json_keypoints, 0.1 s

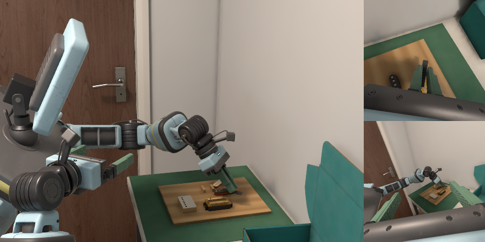R 386 -140 1132, 38 92 -7, 93 -37 3, 110. L 685 219 874, 58 -21 -79, -35 -94 0, 11. Camera 599 -1050 1552, -5 94 -35, 100 6 1
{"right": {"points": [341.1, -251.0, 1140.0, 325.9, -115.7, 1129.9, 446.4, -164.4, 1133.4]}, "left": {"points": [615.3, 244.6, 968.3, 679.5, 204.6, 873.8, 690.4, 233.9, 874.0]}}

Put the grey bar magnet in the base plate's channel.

{"right": {"points": [341.0, -251.0, 1140.0, 325.9, -115.8, 1129.8, 446.4, -164.5, 1133.4]}, "left": {"points": [601.1, 230.1, 967.3, 671.1, 202.5, 872.8, 676.5, 229.3, 873.0]}}
